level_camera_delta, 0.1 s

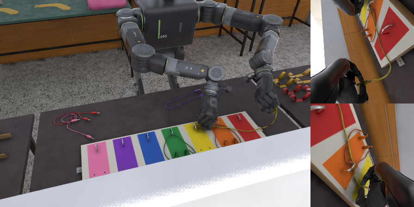R 172 719 694, -52 84 -15, 26 0 -96, 1, tips 18 34 107, 19 55 108, 7 45 63, -10 43 56, -22 42 51. L 456 630 686, 55 50 -67, 77 0 64, 1, tips 17 -35 106, 18 -56 109, 7 -45 63, -10 -43 56, -22 -42 51. Base. Camera 748, -1 65 76, 100 1 0

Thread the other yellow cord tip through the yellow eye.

R485502498500500500499t501507496i501494496r500500500l500500500 L500500500500500500499t500494497i501507496m500501500r500500500l501501500 B500500500
